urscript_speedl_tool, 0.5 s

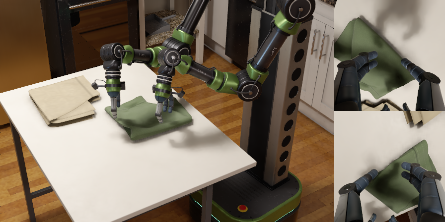R -211 1197 1790, -1 100 8, -3 -8 100, 52, tips 0 -35 145, 12 34 147, -12 34 147. L -14 1198 1755, 3 100 8, -37 9 -92, 51, tips 0 35 145, 12 -34 146, -12 -34 146. Base. Camera 1287, 0 56 83, 100 0 0

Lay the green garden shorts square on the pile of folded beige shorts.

speedl(in_tool([0.001, 0.001, 0.000, 0.00, 0.00, 0.00]), a=5) # right
rq_move(150) # right
set_thumb([0.000, 0.000, 0.000]) # right
set_index([0.000, 0.000, 0.000]) # right
set_middle([0.000, 0.000, 0.000]) # right
speedl(in_tool([-0.001, 0.000, 0.000, 0.00, 0.00, 0.00]), a=5) # left
rq_move(150) # left
set_thumb([0.000, 0.000, 0.000]) # left
set_index([0.000, 0.000, 0.000]) # left
set_middle([0.000, 0.000, 0.000]) # left
set_base([-0.034, -0.262, 0.549])
